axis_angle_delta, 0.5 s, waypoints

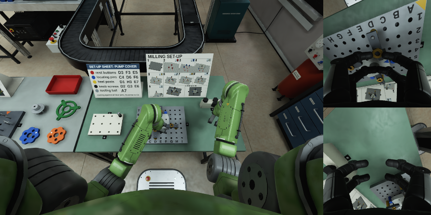R 427 -303 121, 0 0 -100, -87 50 0, 35, tips 18 -25 131, 18 26 131, -18 25 131, -18 -25 130. L 391 30 80, 17 -5 -98, 33 94 1, 17, tips 19 16 131, 18 -16 131, -18 -6 131, -18 5 131. Base. Head 0 60. Camera 99 -2 812, 50 0 -87, 0 -100 0

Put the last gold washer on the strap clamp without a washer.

right position: 0.0 0.0 0.0; gripper: 3.4; thumb: 0.0 0.0 0.0; index: 0.0 0.0 0.0; middle: 0.0 0.0 0.0; ring: 0.0 0.0 0.0
left position: 0.0 0.1 -0.6; rotation: -0.92 -0.38 -0.07 0.3; gripper: 0.2; thumb: 0.0 -0.7 -0.4; index: 0.0 1.0 -0.5; middle: 0.0 0.9 -0.5; ring: 0.0 -0.9 -0.5
base: 0.0 0.0 0.0
head: 0.0 -0.1
